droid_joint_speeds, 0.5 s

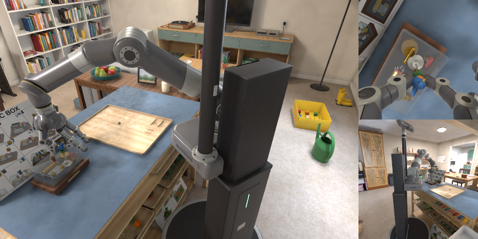R joints -70 48 -16 71 -9 78 145, 378 579 938, -3 -5 -100, -40 -91 6, 12, tips 0 -19 175, 30 97 176, 0 16 177, -30 101 174. Torso joints 746. Base. Camera -539 561 1566, 72 -45 -54, -53 -85 0

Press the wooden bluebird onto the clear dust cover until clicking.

[0.00, 0.02, 0.00, 0.00, 0.01, -0.02, 0.01, 1.00, 0.000, 0.000, 0.000, 0.000, 0.000, 0.000, 0.000, 0.000, 0.000, 0.000, 0.000, 0.000, 0.000, 0.000, 0.000, 0.000]
